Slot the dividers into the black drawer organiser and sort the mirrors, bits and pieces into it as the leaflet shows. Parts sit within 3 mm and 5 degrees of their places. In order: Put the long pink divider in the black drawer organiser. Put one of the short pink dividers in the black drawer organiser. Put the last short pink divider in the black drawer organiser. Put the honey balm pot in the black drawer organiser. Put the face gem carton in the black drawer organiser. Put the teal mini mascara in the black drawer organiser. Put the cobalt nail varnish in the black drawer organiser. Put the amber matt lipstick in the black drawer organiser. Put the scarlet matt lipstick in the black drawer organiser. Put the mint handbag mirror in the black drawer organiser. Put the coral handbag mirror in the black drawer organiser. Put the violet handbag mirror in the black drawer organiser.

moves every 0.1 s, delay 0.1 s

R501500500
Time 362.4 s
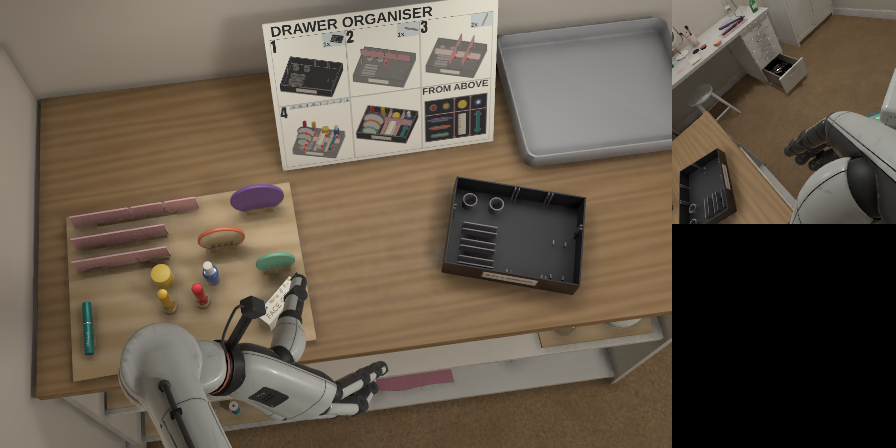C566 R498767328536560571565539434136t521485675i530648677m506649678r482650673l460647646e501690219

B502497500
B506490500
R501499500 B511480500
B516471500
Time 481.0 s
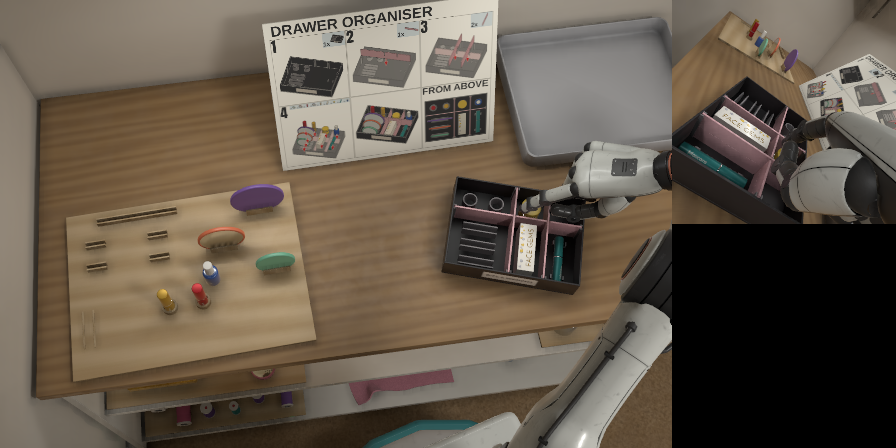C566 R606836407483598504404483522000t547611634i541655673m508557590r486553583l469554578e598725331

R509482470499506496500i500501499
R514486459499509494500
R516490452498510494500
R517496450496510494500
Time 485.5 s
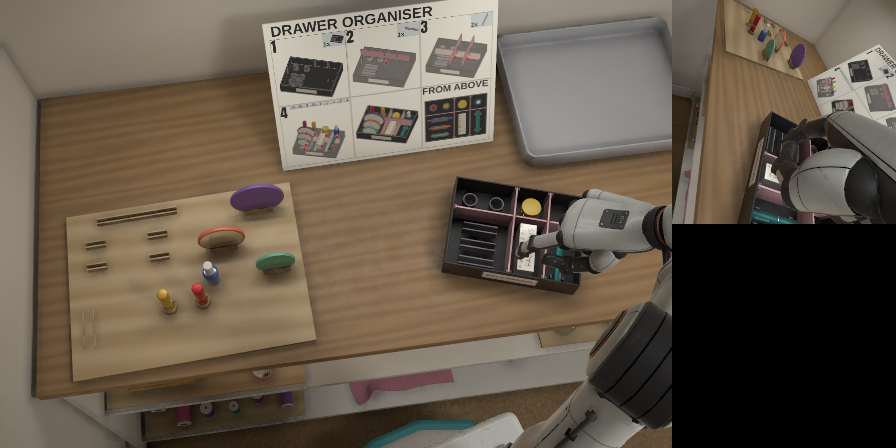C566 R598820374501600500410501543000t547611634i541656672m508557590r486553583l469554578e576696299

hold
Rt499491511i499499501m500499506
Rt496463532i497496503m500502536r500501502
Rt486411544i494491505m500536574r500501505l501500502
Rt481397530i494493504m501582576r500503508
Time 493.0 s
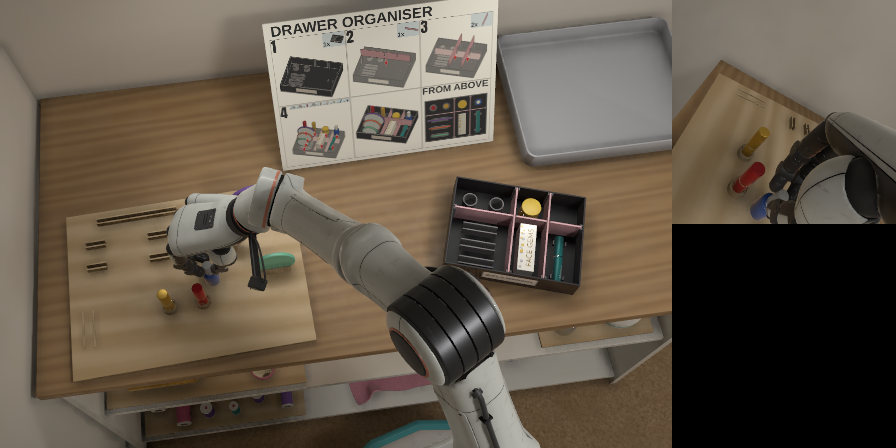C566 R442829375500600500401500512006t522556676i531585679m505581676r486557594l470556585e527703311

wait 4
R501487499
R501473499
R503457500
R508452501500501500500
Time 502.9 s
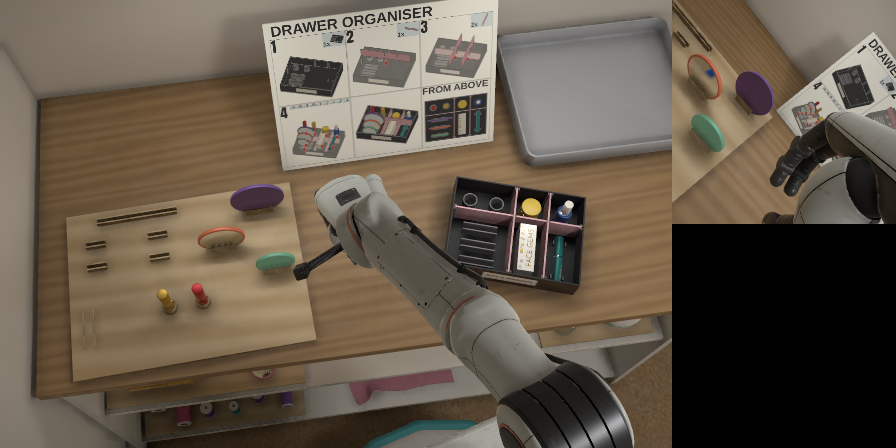C566 R500816380517598493463513592030t521541676i533592678m509592678r486557594l470556585e551690283

R440499485501505499500
R440500485501505498500
R441500485502504498500
R441500485502504499500
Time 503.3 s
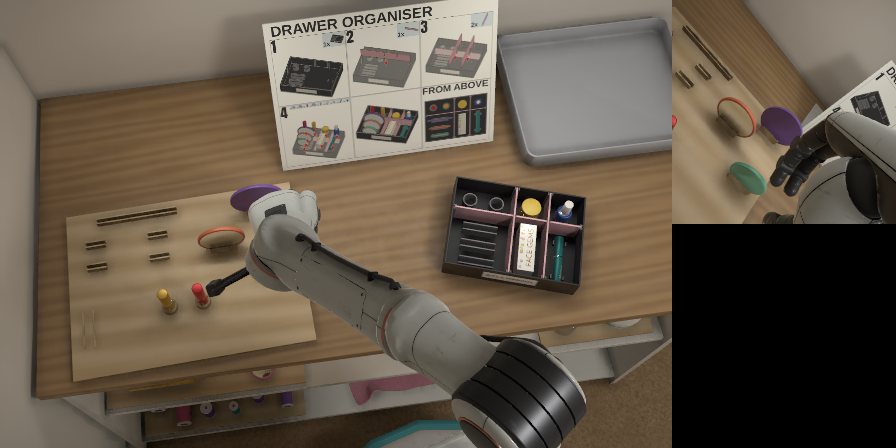C566 R474816374520598493472512595030t521541676i533592678m509592678r486557594l470556585e540692289

R442500486502505499500
R441501486503505498500
R440501485503504498500
R444502485503504498500
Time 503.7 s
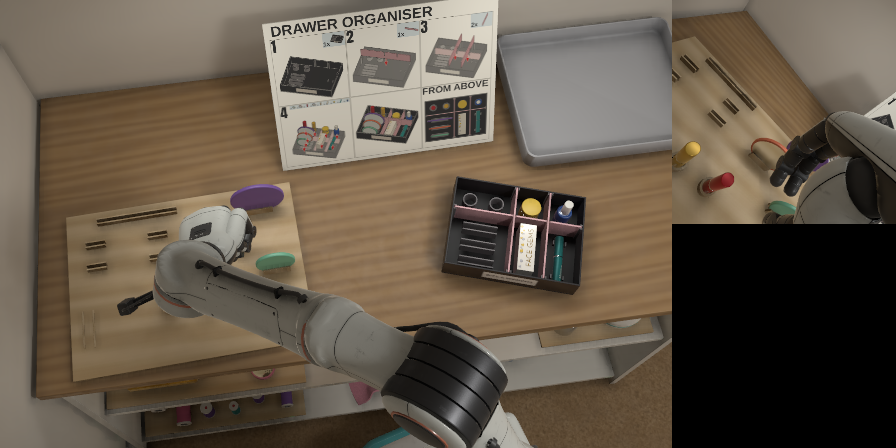C566 R448816368523597496480509598030t521541676i533592678m509592678r486557594l470556585e523698294

R452502487504503499500
R461503489504502499500
R472504492504502499500
R484504495504501500500
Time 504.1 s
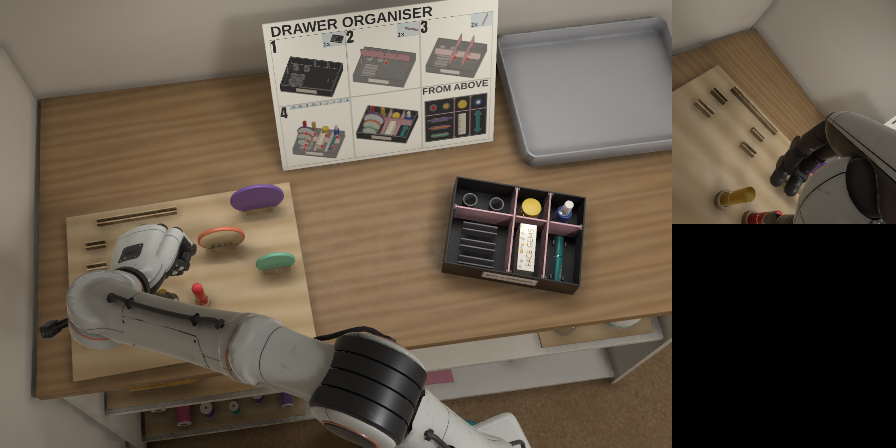C566 R426817362527596500485504599030t521541676i533592678m509592678r486557594l470556585e506708295

R494501498
hold
hold
R501499499
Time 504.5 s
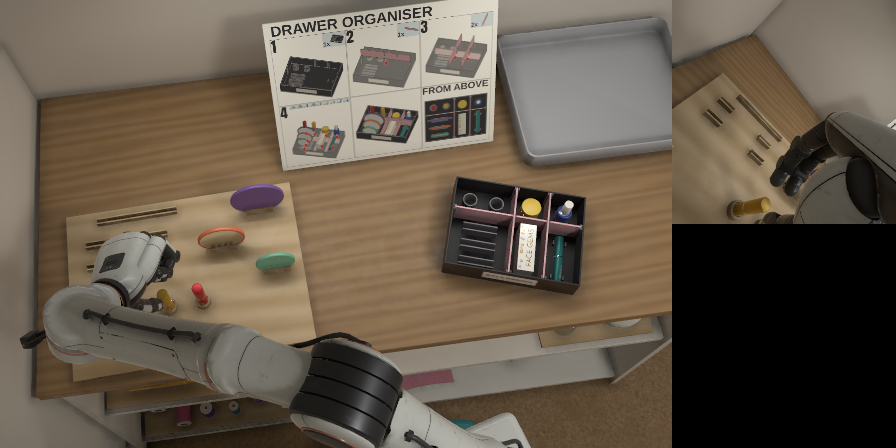C566 R421818361527596504486500599030t521541676i533592678m509592678r486557594l470556585e502711294

hold
hold
R502499500
R503498500
hold
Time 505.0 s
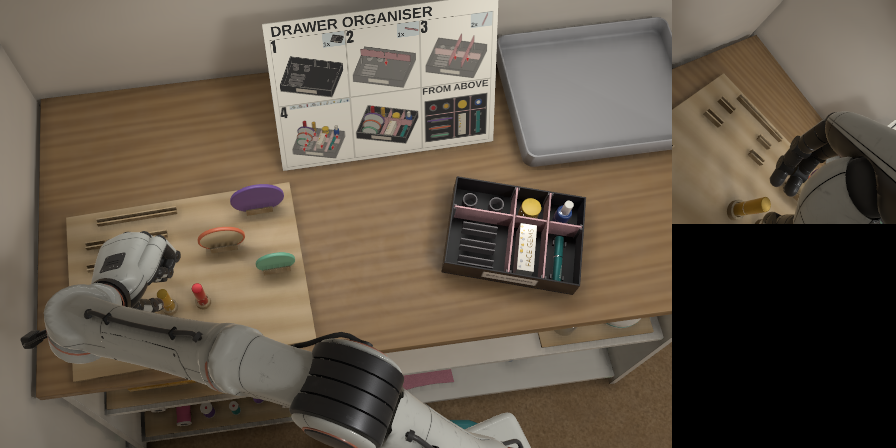C566 R421819361527596504486500599030t521541676i533592678m509592678r486557594l470556585e502711294

hold
hold
R502509498500500499500
R503519498
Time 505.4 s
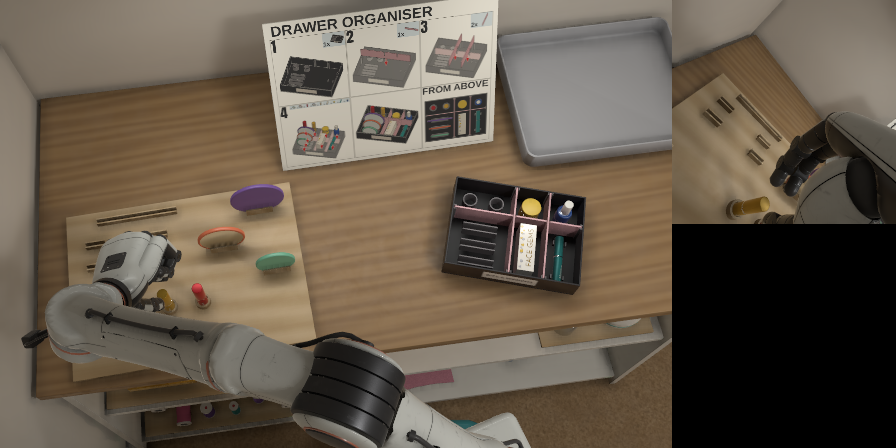C566 R422819361527596504486500599030t521541676i533592678m509592678r486557594l470556585e502711294

R502522498
R501518499
R501510499
hold
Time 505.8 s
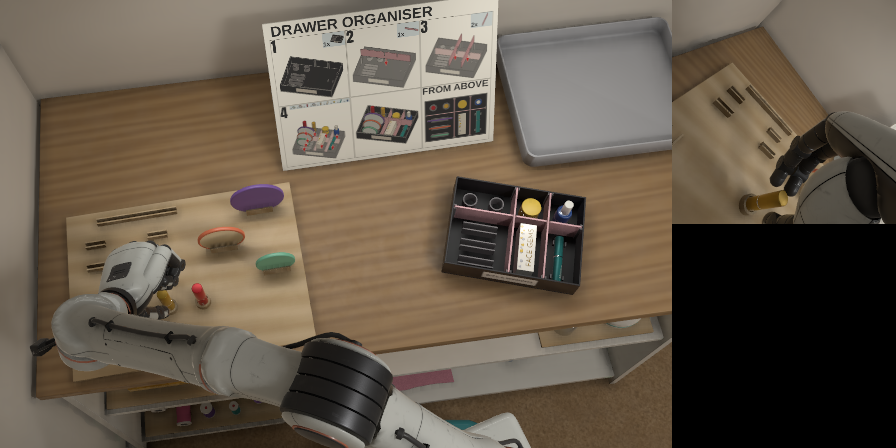C566 R422828361528596503486500599030t521541676i533592678m509592678r486557594l470556585e499713295

hold
R501499500
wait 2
Rt500504500i498496499m499495498
Rt501511497i498495498
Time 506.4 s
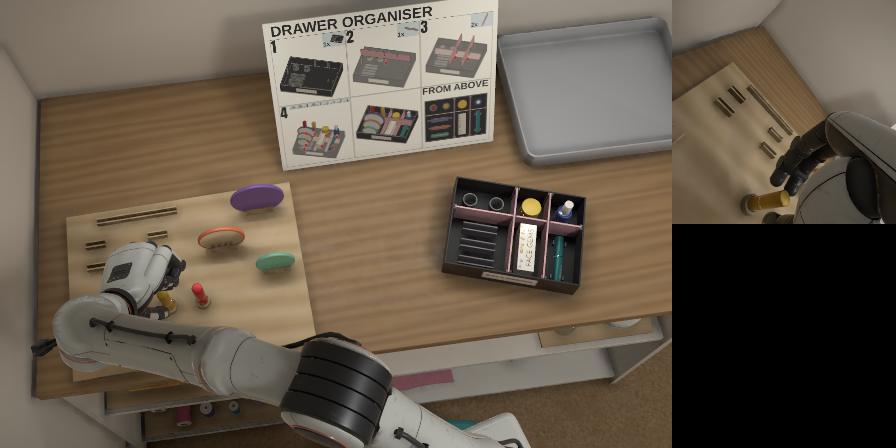C566 R422828361528596504486500599028t521541676i533591677m508591677r486557594l470556585e499714295

Rt501511497i498495498m499495498
Rt501511497i499495498m499495498
Rt501508498i500495498m499495498
Rt501508498i500495498m499495498
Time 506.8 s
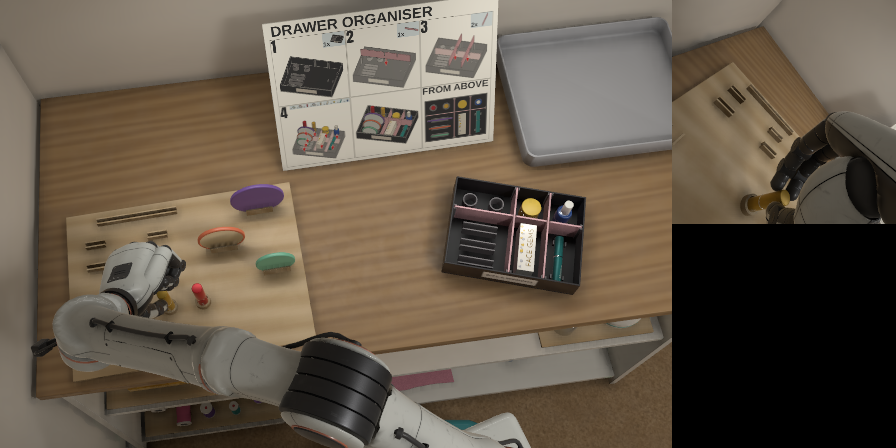C566 R422828361528596504486500599012t522553674i531586675m507585675r486557594l470556585e499714295

Rt501510497i500495498m499495498
Ri499495498
hold
Rt500508497
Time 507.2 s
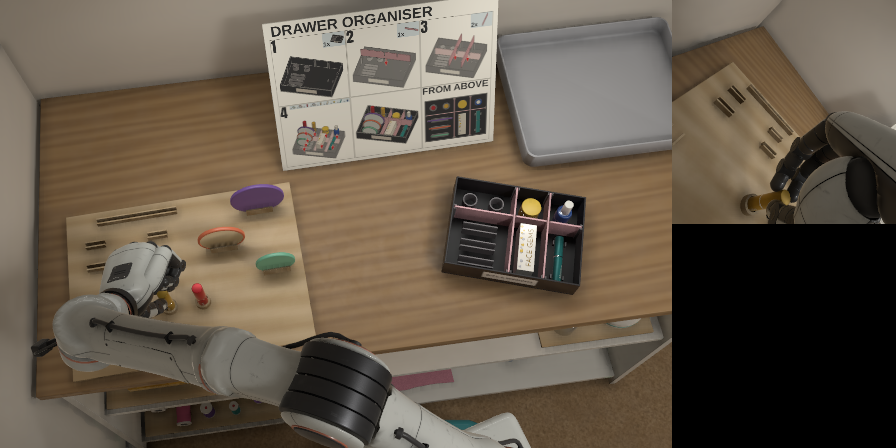C566 R422828361528596504486500599009t523554674i531584674m506584675r486557594l470556585e499714295

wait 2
R502488499
R502474499
R501459499
R504453501
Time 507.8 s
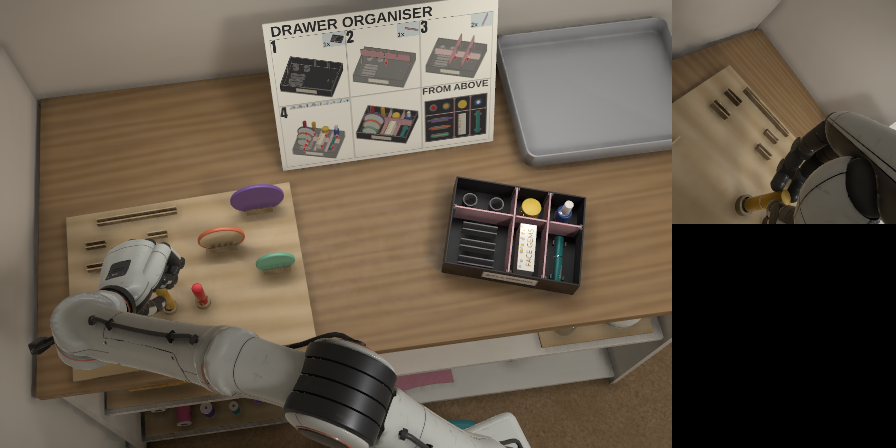C566 R422823361527596504486500599009t523554673i531584674m506584675r486557594l470556585e501712295

R519457507500502498500
R537467513500504497500
R550481518500505497500
R556489520500506496500
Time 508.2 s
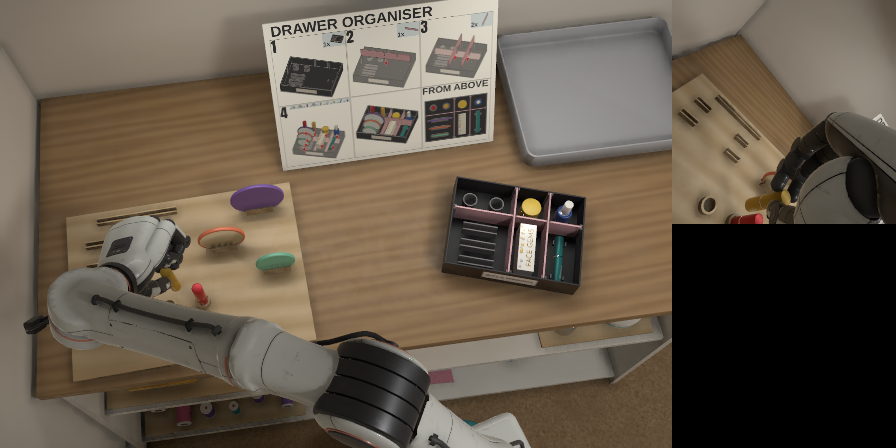C566 R430805364529596503489500599009t523554673i531584674m506584675r486557594l470556585e510705293

R558495521500507495500
R558496521500506495500
R559498521500506495500
R559498522501506495500
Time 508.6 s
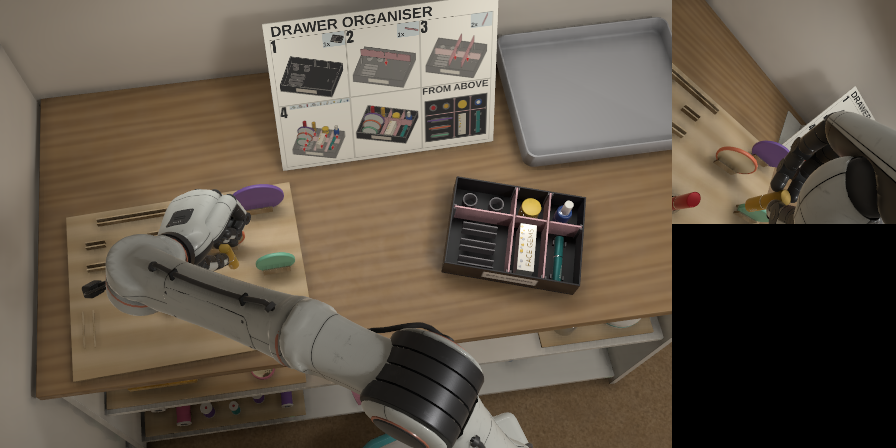C566 R454802373534594500497501600009t523554673i531584674m506584675r486557594l470556585e522699293

R558500522501506495500
R559500521500506494500
R558501521500506494500
R559502522500507495500
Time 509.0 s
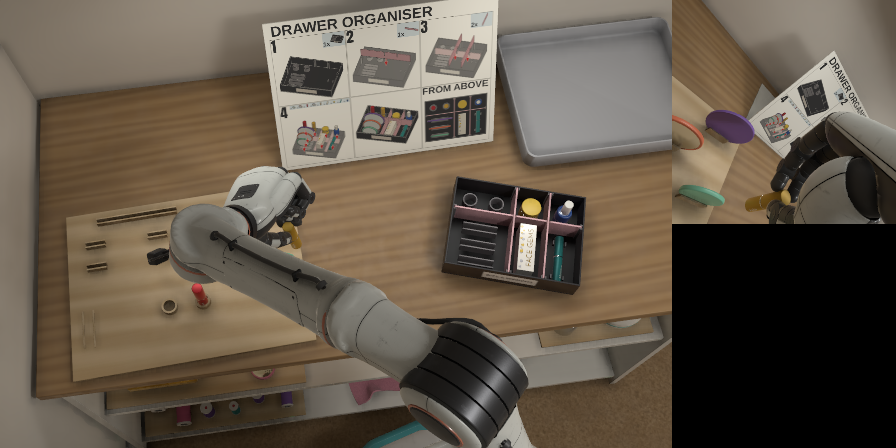C566 R483802383540591496508501600009t523554673i531584674m506584675r486557594l470556585e532695294

R559503522500506495500
R559503522500506495500
R558504522500506495500
R558505522500506495500
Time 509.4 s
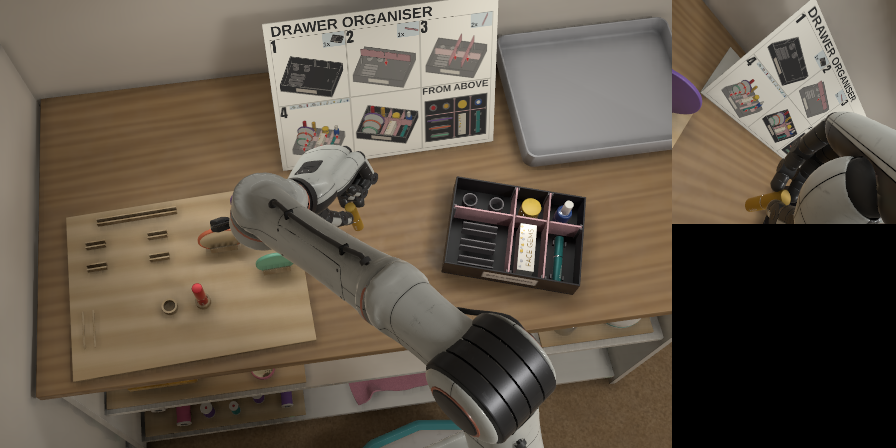C566 R505803392545589491516501599009t523554673i531584674m506584675r486557594l470556585e537694296

R558506521501506495500
R559507521501506495500
R558508521500506495500
R558510522500505495500
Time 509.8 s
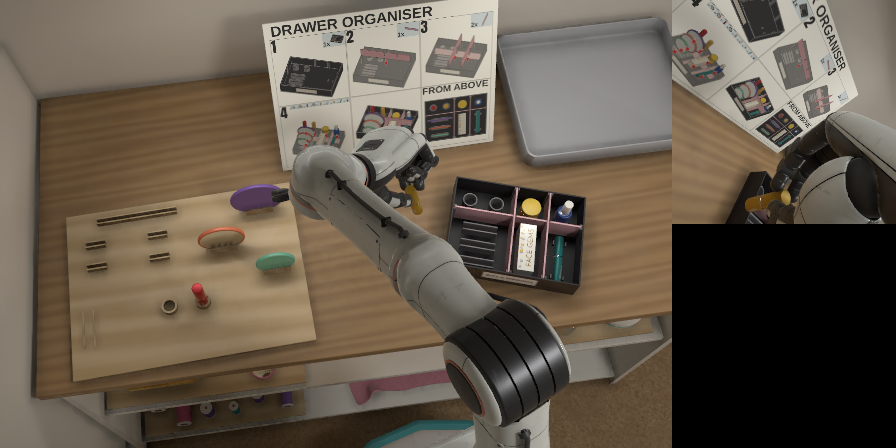C566 R534806402549586485527501596009t523554673i531584674m506584675r486557594l470556585e541695302

R557513521500505495500
R555515520500505495500
R547518518500504496500
R537520514500503497500
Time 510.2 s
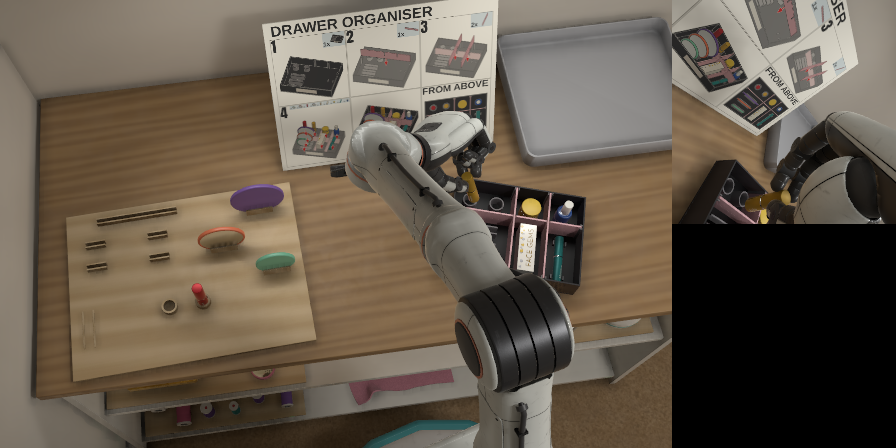C566 R555811410552583480534501594009t523554673i531584674m506584675r486557594l470556585e543698309

R523521508501502497500
R510519503
R502512501
hold
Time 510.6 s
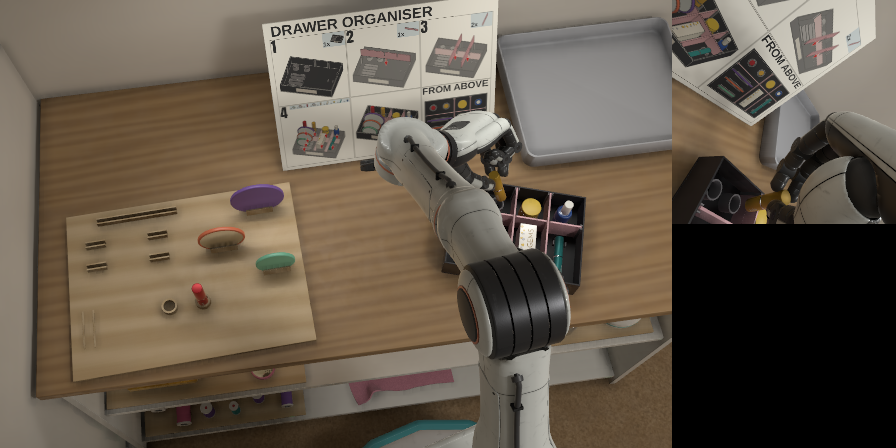C566 R566820414554581478538501593009t523554673i531584674m506584675r486557594l470556585e544701317

hold
hold
R501499499
hold
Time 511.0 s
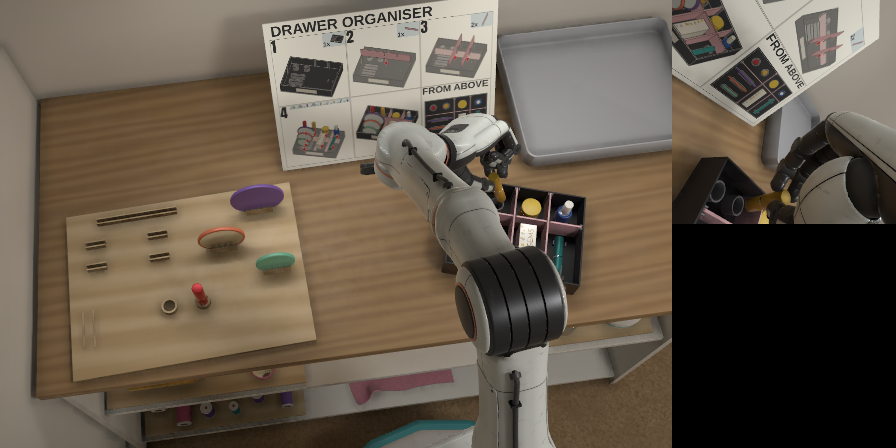C566 R566821414554581478537500593009t523554673i531584674m506584675r486557594l470556585e544702317

R500500499
R500503498499501500500
R500505498
R500505498
R499504498
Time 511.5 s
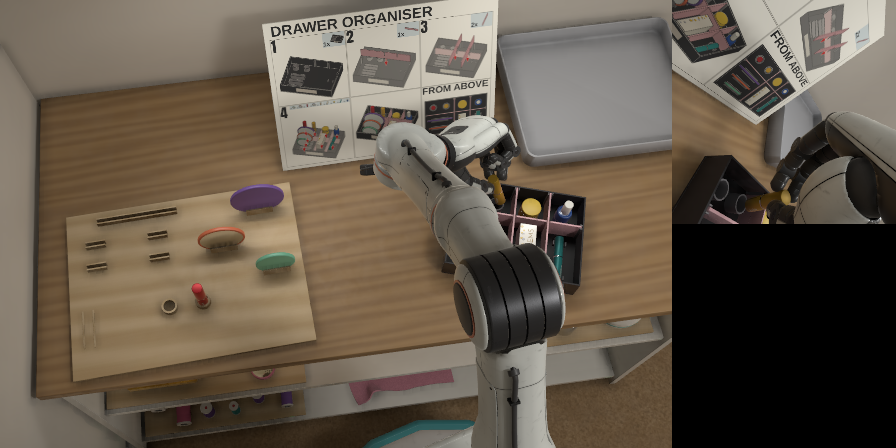C566 R566823414554581477538501593009t523554673i531584674m506584675r486557594l470556585e544702318

R499504498
R500505499
R499504500
R497502501
